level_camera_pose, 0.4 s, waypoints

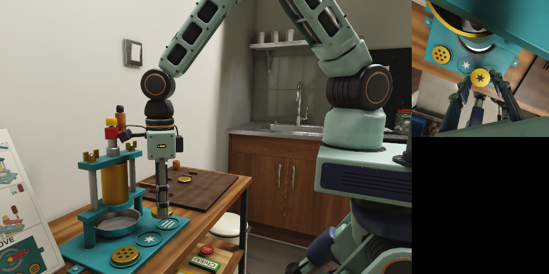R -102 260 561, 1 100 0, -23 0 97, 50. Base. Camera 339, 0 17 99, 100 -1 0
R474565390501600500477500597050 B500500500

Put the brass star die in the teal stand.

R469571380500600501477499597040
